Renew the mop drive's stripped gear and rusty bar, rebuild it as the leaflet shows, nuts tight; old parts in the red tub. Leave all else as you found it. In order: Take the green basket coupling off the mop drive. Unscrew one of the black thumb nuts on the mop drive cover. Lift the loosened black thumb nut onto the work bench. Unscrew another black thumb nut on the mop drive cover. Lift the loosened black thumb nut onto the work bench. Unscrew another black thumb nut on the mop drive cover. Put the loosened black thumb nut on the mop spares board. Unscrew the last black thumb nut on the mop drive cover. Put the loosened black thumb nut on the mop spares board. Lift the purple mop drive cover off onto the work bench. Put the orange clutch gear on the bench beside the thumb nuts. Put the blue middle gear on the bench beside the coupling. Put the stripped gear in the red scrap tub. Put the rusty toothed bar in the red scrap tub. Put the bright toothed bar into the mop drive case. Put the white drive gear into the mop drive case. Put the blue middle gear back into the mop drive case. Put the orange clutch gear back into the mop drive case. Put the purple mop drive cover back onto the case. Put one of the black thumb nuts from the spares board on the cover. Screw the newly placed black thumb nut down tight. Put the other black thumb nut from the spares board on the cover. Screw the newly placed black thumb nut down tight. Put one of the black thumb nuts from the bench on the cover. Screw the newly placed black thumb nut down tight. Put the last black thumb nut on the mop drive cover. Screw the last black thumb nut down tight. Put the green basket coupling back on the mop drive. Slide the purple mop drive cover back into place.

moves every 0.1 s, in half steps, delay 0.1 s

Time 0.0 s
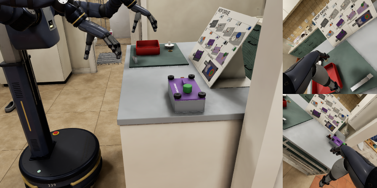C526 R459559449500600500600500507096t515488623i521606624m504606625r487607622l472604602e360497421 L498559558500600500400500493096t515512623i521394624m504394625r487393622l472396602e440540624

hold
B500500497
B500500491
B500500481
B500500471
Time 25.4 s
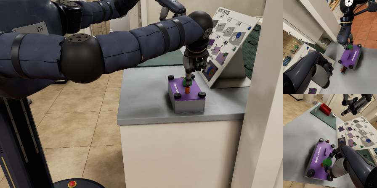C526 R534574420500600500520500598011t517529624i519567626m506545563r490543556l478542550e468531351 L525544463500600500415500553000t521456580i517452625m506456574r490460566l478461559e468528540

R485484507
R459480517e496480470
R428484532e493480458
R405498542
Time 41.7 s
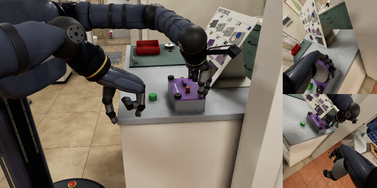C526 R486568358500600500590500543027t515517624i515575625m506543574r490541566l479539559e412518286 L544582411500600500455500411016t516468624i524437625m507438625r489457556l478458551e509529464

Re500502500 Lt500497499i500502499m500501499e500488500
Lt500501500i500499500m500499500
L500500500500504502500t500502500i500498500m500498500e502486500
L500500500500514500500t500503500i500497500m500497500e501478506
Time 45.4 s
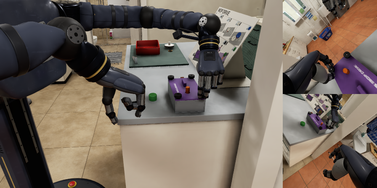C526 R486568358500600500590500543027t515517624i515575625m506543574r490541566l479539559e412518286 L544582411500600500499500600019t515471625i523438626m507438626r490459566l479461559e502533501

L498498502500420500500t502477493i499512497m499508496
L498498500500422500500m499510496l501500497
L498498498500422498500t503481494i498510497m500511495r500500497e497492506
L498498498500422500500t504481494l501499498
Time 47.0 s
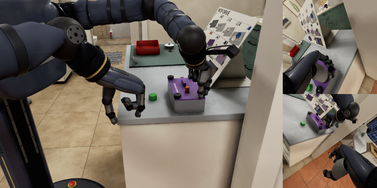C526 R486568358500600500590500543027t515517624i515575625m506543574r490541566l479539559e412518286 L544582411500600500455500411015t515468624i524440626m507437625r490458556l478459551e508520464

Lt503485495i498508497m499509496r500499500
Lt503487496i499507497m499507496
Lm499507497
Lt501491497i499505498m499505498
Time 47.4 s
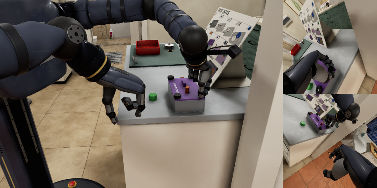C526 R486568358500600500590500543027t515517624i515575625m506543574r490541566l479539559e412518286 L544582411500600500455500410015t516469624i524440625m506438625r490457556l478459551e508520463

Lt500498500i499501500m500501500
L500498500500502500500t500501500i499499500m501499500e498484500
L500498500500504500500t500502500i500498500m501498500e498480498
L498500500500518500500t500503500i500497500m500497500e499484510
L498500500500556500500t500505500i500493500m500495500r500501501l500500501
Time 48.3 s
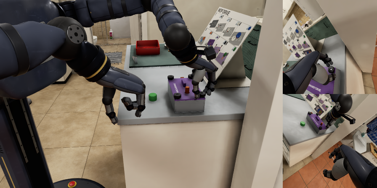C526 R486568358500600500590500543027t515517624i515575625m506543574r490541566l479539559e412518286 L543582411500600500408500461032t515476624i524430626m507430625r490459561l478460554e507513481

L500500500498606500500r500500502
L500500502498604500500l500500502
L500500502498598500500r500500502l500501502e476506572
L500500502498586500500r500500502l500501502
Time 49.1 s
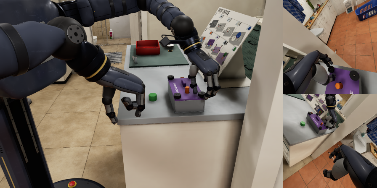C526 R486568358500600500590500543027t515517624i515575625m506543574r490541566l479539559e412518286 L543582411500600501444499583032t515477624i524430626m507430625r490459565l478461559e500518504

L502498500500566500500e507542491
Re500500500 L500500500500574500500e511566483
L500500500500582500500e513576467
L502502500498574500500
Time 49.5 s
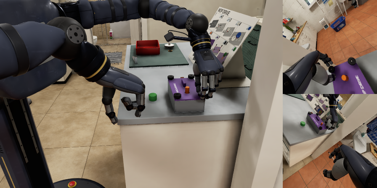C526 R486568358500600500590500543027t515517624i515575625m506543574r490541566l479539559e412518286 L543582411500600501495499600032t515477624i524430626m507430625r490460566l478461559e503530500

L500502500498550500500
L500498500500528500500
hold
hold
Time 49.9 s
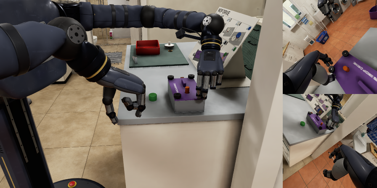C526 R486568358500600500590500543027t515517624i515575625m506543574r490541566l479539559e412518286 L543582411500600500528500596032t515477624i524430626m507430625r490460566l478461559e504533495

hold
hold
Lt500495500i500506500m499505500
hold
Li500506500m500505500
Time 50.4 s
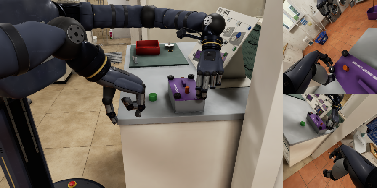C526 R486568358500600500590500543027t515517624i515575625m506543574r490541566l479539559e412518286 L543582411500600500528500596027t515474624i524432626m506432625r490460566l478461559e504533495

L500500500500498500500t500496500i500506500m500505500
Lt500496500i500506500m500505500
L500500500500498500500i500506500m500505500
Lt500497499i499503499m500502499
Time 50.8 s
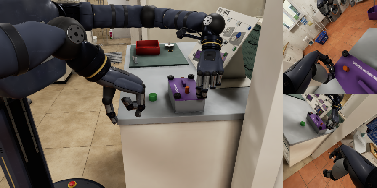C526 R486568358500600500590500543027t515517624i515575625m506543574r490541566l479539559e412518286 L543582411500600500527500596018t515471625i524438626m506437626r490460566l478461559e504533495

L500502502500492500500t501489497i499505498m500504498r500499498l501500498
L500502502500462500500t501482494i498508496m500507496r500500497
L500500502500428500500t502480493i498510496m499508496l501500497e482474552
L498500502500418498500i498511496m499509496r500500497
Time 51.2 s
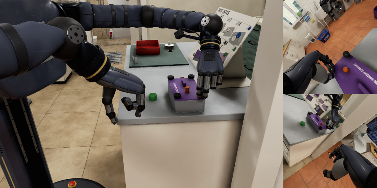C526 R486568358500600500590500543027t515517624i515575625m506543574r490541566l479539559e412518286 L544582411500600500507500600015t515469624i524439625m506438625r490460564l479461558e502530501

L498500500500422500500r500500497l501500498
L498498498500426500500t503482494l500500498
L498498498500426500500r500500497l500500498e497468506
L498500498500428500500
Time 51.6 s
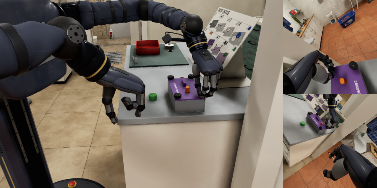C526 R486568358500600500590500543027t515517624i515575625m506543574r490541566l479539559e412518286 L543582411500600500450500587014t514468624i524440625m505439625r491460561l479461555e500524506

L498500498500430500500r500500497l500499498
L498500498500422500500
L500500498502408500500e522494448
L500500498502398500500t504482494r499499498l500499498
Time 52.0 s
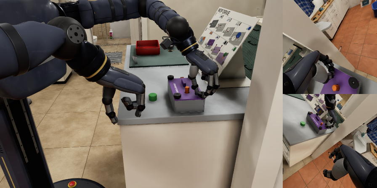C526 R486568358500600500590500543027t515517624i515575625m506543574r490541566l479539559e412518286 L543582411499600499411500545014t514468624i524440625m505439625r491460558l479460553e503522499

L500500498502392500500e527494413
L500500498502388500500
L500500498504388500500r500498499l500499499
L500500498502388502500e511496397
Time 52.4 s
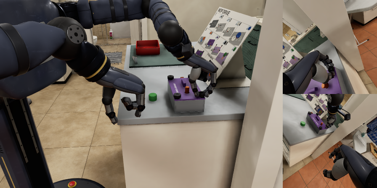C526 R486568358500600500590500543027t515517624i515575625m506543574r490541566l479539559e412518286 L543582411500600499406500465014t514468624i524440625m505439625r490459556l478459551e508523480

L498500498502390502500e503462391
L498500498504406502500e494452410
L498498498502448502500
hold
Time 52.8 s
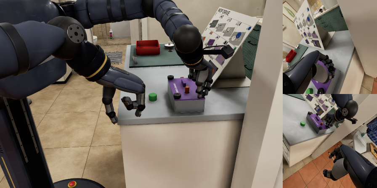C526 R486568358500600500590500543027t515517624i515575625m506543574r490541566l479539559e412518286 L543582411500600500453500411014t514468624i524440625m505439625r490458556l478458551e508516463

hold
hold
hold
Lt503484495i498509497m500507497e498488498
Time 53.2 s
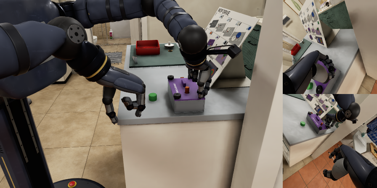C526 R486568358500600500590500543027t515517624i515575625m506543574r490541566l479539559e412518286 L543582411500600500455500410014t515469624i524440625m505439625r490458556l478458551e508517462

L500500500500502500500t501493498i499504499m500503499
L500500500500504500500t500501500i500499500m500499500e498484496
L500500500500512500500t500502500i500498500m500498500e498482500
L500500500500548500500t500503500i500497500m500497500
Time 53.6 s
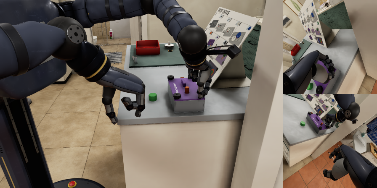C526 R486568358500600500590500543027t515517624i515575625m506543574r490541566l479539559e412518286 L543582411500600500453500412017t515470624i524438625m505438625r490458556l478458551e507513462

L500500500500586500500t500504500i500496500m500496500
L498498502500602500500t500506500i500493500m500494500r500500503l500501503
L498498502500606500500t500504500m501495500r500501503
L498500502498606500500r500502507l501502506
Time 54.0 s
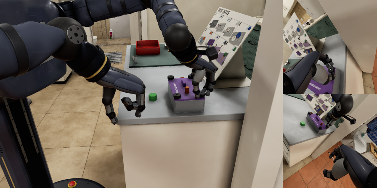C526 R486568358500600500590500543027t515517624i515575625m506543574r490541566l479539559e412518286 L543582411499600500410500457028t515475624i524432625m505432625r490458557l478459552e507510479

L498500502498606500500r500500504l500501503e480498598
L500500502498604500500m500499500r500501503
L500498502498600500500r500500502l501501503
L500500502498588500500e481506556
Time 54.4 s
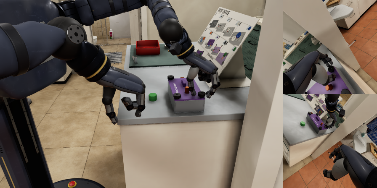C526 R486568358500600500590500543027t515517624i515575625m506543574r490541566l479539559e412518286 L543582411499600501407499536031t515476624i524430625m506430625r490459562l478460556e502511498

L502500502498574500500r500500502
L502498500498568500500r500500502l500500502
L502500500498566500500l500500501
L504500500498564500500
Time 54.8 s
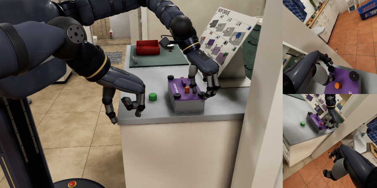C526 R486568358500600500590500543027t515517624i515575625m506543574r490541566l479539559e412518286 L543582411500600501441499581032t515476624i524430625m506430625r490459565l479461559e500513503

L502500502500564500500e506552501
L502500500500570500500e509572493
Re500500500 L500500500500578500500e512578477
L500500500500580500500
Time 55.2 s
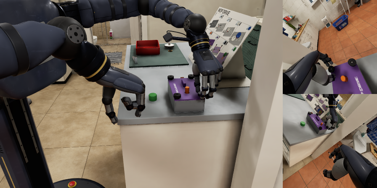C526 R486568358500600500590500543027t515517624i515575625m506543574r490541566l479539559e412518286 L543582411500600500481499598032t515476624i524430625m506430625r490459565l479461560e502523503

L500502500500560500500
L500500500498536500500
L500498500500518500500
hold
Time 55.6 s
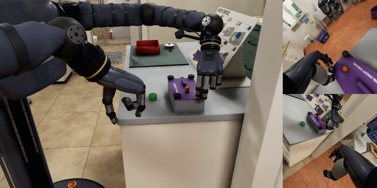C526 R486568358500600500590500543027t515517624i515575625m506543574r490541566l479539559e412518286 L543582411499600500528501596032t515476624i524430625m506430625r490459565l479461560e505531495

hold
hold
Lt500497500i499504500m500503500
L500500500500498498500t500496500i499505500m500504500
Li500505500m500504500
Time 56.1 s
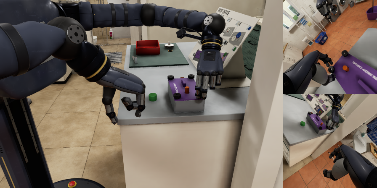C526 R486568358500600500590500543027t515517624i515575625m506543574r490541566l479539559e412518286 L543582411500600500528500596029t515475624i524432625m506431625r490459565l479461560e505531495

L500500502500498500500t500497500i500505500m500504500
Lt500497500i500505500m500504500
L500500500500498500500i500505500m500504500
Lt500497500i500500499m500504500
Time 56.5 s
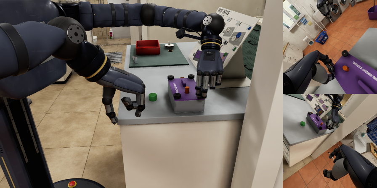C526 R486568358500600500590500543027t515517624i515575625m506543574r490541566l479539559e412518286 L543582411500600500527500596019t515471624i524437626m506437625r490459565l479461560e504531495

L500500502500492500500t500501500m500504500
L500500502500462500500t501500500i500503499m501500500
L498500502500430500500t501493498i499507499m500502498r500500499l500500499e482474550
L498500502500418500500t501487497i499509499m500505498r500500497l500500497
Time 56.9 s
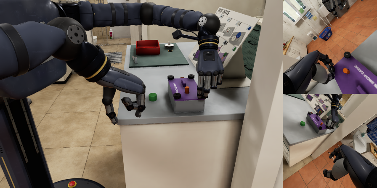C526 R486568358500600500590500543027t515517624i515575625m506543574r490541566l479539559e412518286 L543582411500600501507499600019t515472624i524438625m507437626r490459565l479461560e503530498

L498500500500422500500t501483495i498509497m499508496l501500497
L498500498500428500500t502483495i498509497m499510496r500500497
L498500498500430498500m499511496r500500497l501499497e496464504
L498498500500430498500
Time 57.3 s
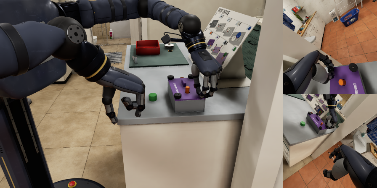C526 R486568358500600500590500543027t515517624i515575625m506543574r490541566l479539559e412518286 L543582411500600501445499584015t514469624i523441625m506437625r490459562l479461556e500521505

L498498500498430500500m500510496r500500497e505478486
L500500500498426500500r500500497l500500498
L500500500500414500500
L500500500500404502500e523496438
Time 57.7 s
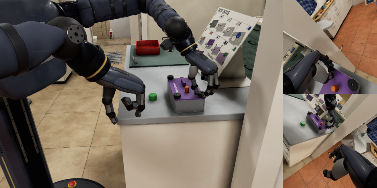C526 R486568358500600500590500543027t515517624i515575625m506543574r490541566l479539559e412518286 L543582411500600500412500548015t514469624i523441625m506437625r490459559l479460553e502518502

L500500498500396500500t503483494r499499498l500499498
L500500498502390500500e524494404
L498500498502388502500
L498498498502388502500
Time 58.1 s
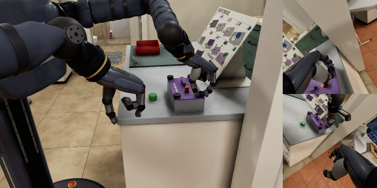C526 R486568358500600500590500543027t515517624i515575625m506543574r490541566l479539559e412518286 L543582411500600499408500461015t515469624i523441625m506437625r490459557l479459551e508518480

L498500498502390502500r500498499l500499500e506498401
L498500498500398502500e498468402
L498498496500436500500e495470436
hold
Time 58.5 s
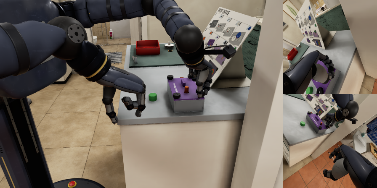C526 R486568358500600500590500543027t515517624i515575625m506543574r490541566l479539559e412518286 L543582411500600500452500412015t514468624i523441625m506437625r490457556l478458551e508516465

L498498500500496502500t503486496i499507498m499509497
Lt502489497i499506498m499507497
L498500500t501492498i499504499m500505498
Lt500497499i500501499m500502499
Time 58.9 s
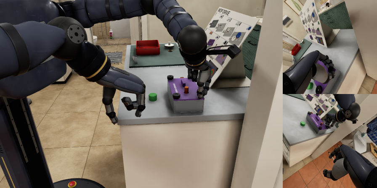C526 R486568358500600500590500543027t515517624i515575625m506543574r490541566l479539559e412518286 L543582411500600500455500410016t515469624i523440625m506438625r490457556l478458551e508515462

L498500500500502500500t499500500i500499500m501499500
L500500500500504500500t500502500i500498500m500498500
L500500500500512500500t500503500i500497500m500497500
L498500500500548500500t500504500i500496500m500496500
L498500502500586500500t500506500i500492500m500494500r500502504l500501501e498476568
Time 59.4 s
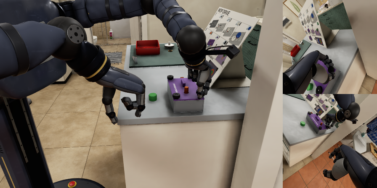C526 R486568358500600500590500543027t515517624i515575625m506543574r490541566l479539559e412518286 L543582411500600500447500415021t515472624i524437625m506435625r490457556l478458551e508514465

L498498504500602500500t500504500r500501504l501502505
L498498502498606500500r500502507l500501504e490482591
L498500500498606502500l500501503
L498500500500606500500r500500503l500500502
